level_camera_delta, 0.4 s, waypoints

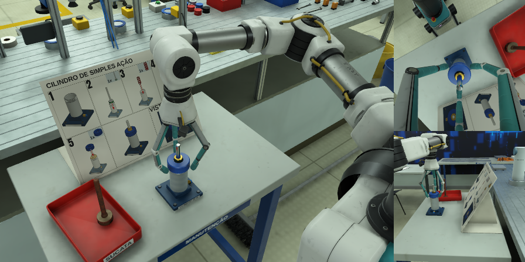R -32 626 624, 0 100 0, -94 0 33, 64, tips 0 -38 199, 33 19 200, -33 19 199. Camera 742, 2 64 77, 100 -2 0

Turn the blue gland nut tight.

R500500499500459500486t500506500i492495500m506497500
